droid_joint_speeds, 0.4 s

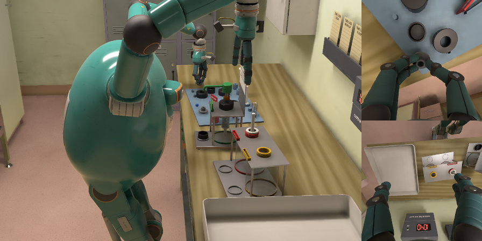R joints 4 139 33 86 139 -108 -67, 342 -351 450, 0 0 -100, 0 100 0, 126, tips 0 -75 146, 12 74 147, -12 74 147. L joints 108 118 -122 102 -79 65 -123, 300 587 71, 1 0 -100, -52 -86 -1, 11, tips 0 15 145, 12 -14 147, -12 -13 147. Torso joints 471. Base. Camera 128 -1537 868, 3 90 -43, 100 -4 0

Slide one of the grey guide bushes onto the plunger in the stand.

[0.00, 0.00, 0.00, 0.00, 0.00, 0.00, 0.00, 0.00, 0.000, 0.000, 0.000, 0.000, 0.000, 0.000, 0.000, 0.000, 0.000, 0.09, 0.17, 0.49, 0.57, -0.07, 0.51, 0.64, 1.00, 0.000, -0.004, -0.001, 0.000, 0.002, -0.003, 0.000, 0.000, 0.000, 0.000, 0.000, 0.000, 0.000]
